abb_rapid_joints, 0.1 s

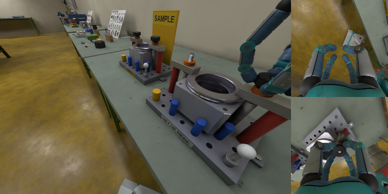R joints 82 43 -68 127 91 -92 -51, 318 -103 961, 0 0 -100, -88 48 0, 27, tips 0 -19 122, 20 0 122, 0 20 122, -20 0 123. L joints 68 111 -46 119 -63 98 4, 314 443 1110, 1 0 -100, 88 -47 0, 24, tips 0 19 123, 19 0 123, 0 -19 123, -19 0 124. Torso joints 431. Base. Camera 157 26 1031, 71 23 -66, 31 -95 0
T_ROB_R: MoveAbsJ [82.2,42.8,-67.8,126.8,90.9,-92.5,-51.0], vmax, fine, tool0;
T_ROB_R: g_MoveTo 26.5;
T_ROB_R: Set_thumb [0.0,-19.5,122.2];
T_ROB_R: Set_index [20.0,0.0,122.4];
T_ROB_R: Set_middle [0.0,20.5,122.4];
T_ROB_R: Set_ring [-20.0,0.0,122.6];
T_ROB_L: MoveAbsJ [67.7,110.6,-45.8,119.5,-63.4,98.0,4.3], vmax, fine, tool0;
T_ROB_L: g_MoveTo 24.2;
T_ROB_L: Set_thumb [0.0,18.9,122.8];
T_ROB_L: Set_index [18.9,0.0,123.4];
T_ROB_L: Set_middle [0.0,-18.7,122.9];
T_ROB_L: Set_ring [-19.3,0.0,123.5];
Set_torso [431.2];
Set_base [0.0,0.0,0.0];

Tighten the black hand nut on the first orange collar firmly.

T_ROB_R: MoveAbsJ [82.4,42.7,-67.8,126.6,91.0,-92.5,-22.0], vmax, fine, tool0;
T_ROB_R: g_MoveTo 11.9;
T_ROB_R: Set_thumb [0.0,0.6,111.3];
T_ROB_R: Set_index [-9.5,0.0,104.0];
T_ROB_R: Set_middle [0.0,-9.1,103.9];
T_ROB_R: Set_ring [9.7,0.0,103.8];
T_ROB_L: MoveAbsJ [67.7,110.6,-45.8,119.5,-63.5,97.9,4.2], vmax, fine, tool0;
T_ROB_L: g_MoveTo 24.7;
T_ROB_L: Set_thumb [0.0,19.0,122.8];
T_ROB_L: Set_index [19.1,0.0,123.4];
T_ROB_L: Set_middle [0.0,-18.8,122.9];
T_ROB_L: Set_ring [-19.4,0.0,123.5];
Set_base [0.0,-0.1,0.0];
